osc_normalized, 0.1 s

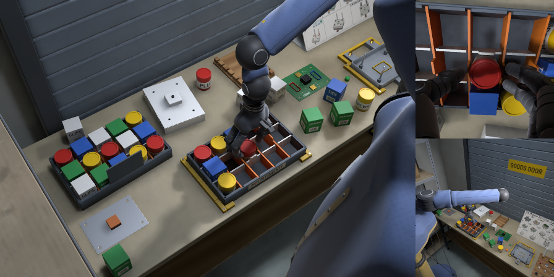R 479 -376 81, 1 1 -100, 39 92 1, 65, tips 0 -44 177, 15 43 178, -15 43 178. Base. Camera 125 452 1268, 32 -52 -79, -85 -52 0

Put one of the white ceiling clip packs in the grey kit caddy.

[0.003, -0.004, 0.033, 0.000, 0.000, 0.000, 0.13, 0.000, 0.000, 0.000, 0.000, 0.000, 0.000, 0.000, 0.000, 0.000, 0.000, 0.000, 0.000]
